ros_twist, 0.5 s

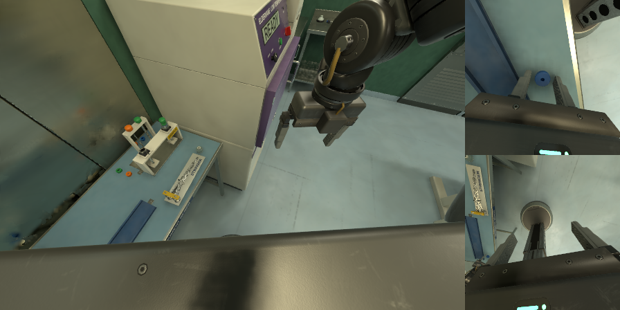R 340 -184 1337, 0 0 -100, 0 -100 0, 110. L -45 479 897, 4 -6 -100, -84 -54 0, 45. Camera 120 -3 1624, 55 -3 -83, -6 -100 0

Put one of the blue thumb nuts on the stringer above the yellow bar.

right_twist: {linear: {x: 0.000, y: 0.000, z: 0.000}, angular: {x: 0.00, y: 0.00, z: 0.00}}
right_gripper: {position: 0.110}
left_twist: {linear: {x: -0.001, y: 0.000, z: -0.001}, angular: {x: 0.00, y: 0.01, z: 0.00}}
left_gripper: {position: 0.000}
